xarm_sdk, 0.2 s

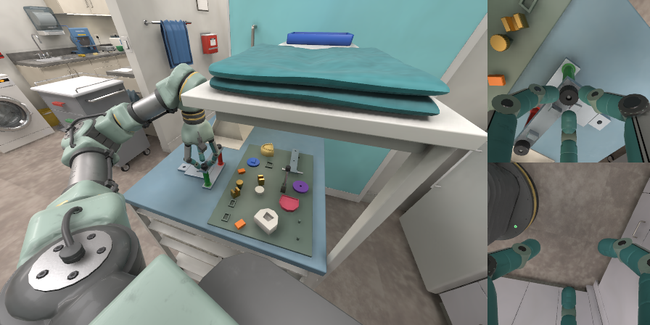R 233 -440 56, 0 0 -100, -3 -100 0, 70, tips 0 -43 147, 38 22 147, -37 21 147. L 366 397 126, 0 0 -100, -100 9 0, 25, tips 0 21 147, 18 -10 146, -18 -10 147. Base. Head 34 40. Camera 93 48 479, 63 43 -65, 56 -83 0
right.set_servo_cartesian([233.4, -440.3, 56.5, 179.8, 0.1, -1.9])
right.set_gripper_position(421)
right.move_thumb(0.0, -42.9, 146.6)
right.move_index(37.8, 22.1, 146.9)
right.move_middle(-37.3, 21.5, 146.7)
left.set_servo_cartesian([365.8, 397.2, 126.4, 179.8, 0.1, -95.1])
left.set_gripper_position(152)
left.move_thumb(0.0, 20.8, 146.9)
left.move_index(17.9, -10.3, 146.2)
left.move_middle(-18.1, -10.1, 146.9)
base.move(0.0, 0.0, 0.0)
head.move(34.3, 40.1)

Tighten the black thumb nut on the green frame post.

right.set_servo_cartesian([233.4, -440.2, 56.6, 179.9, 0.1, -1.9])
right.move_thumb(0.0, -43.0, 146.6)
right.move_index(37.3, 21.8, 146.3)
right.move_middle(-37.3, 21.6, 146.8)
left.set_servo_cartesian([365.5, 397.2, 114.9, 179.8, 0.1, -81.8])
left.set_gripper_position(148)
left.move_index(18.0, -10.3, 146.2)
left.move_middle(-18.0, -10.0, 146.9)
base.move(0.2, 0.1, 0.0)
